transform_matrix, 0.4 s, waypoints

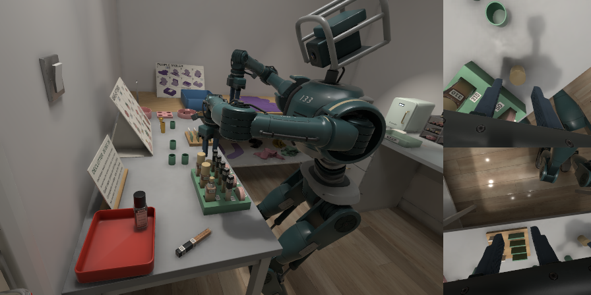R 310 -330 1032, 0 0 -100, -34 94 0, 42. L 413 -55 880, -1 0 -100, -69 -72 0, 46. Base. Camera 441 777 1305, -8 -90 -43, -99 4 11
right matrix: -0.940 -0.340 0.003 0.310 -0.340 0.940 -0.001 -0.330 -0.002 -0.002 -1.000 1.032; gripper: 0.042
left matrix: 0.722 -0.691 -0.008 0.413 -0.691 -0.722 0.002 -0.055 -0.007 0.003 -1.000 0.880; gripper: 0.046
base: 0.000 0.000 0.000

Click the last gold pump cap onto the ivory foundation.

right matrix: -0.940 -0.340 0.003 0.310 -0.340 0.940 -0.001 -0.330 -0.002 -0.001 -1.000 1.032
left matrix: 0.707 -0.707 -0.002 0.414 -0.707 -0.707 -0.004 -0.056 0.002 0.004 -1.000 0.822
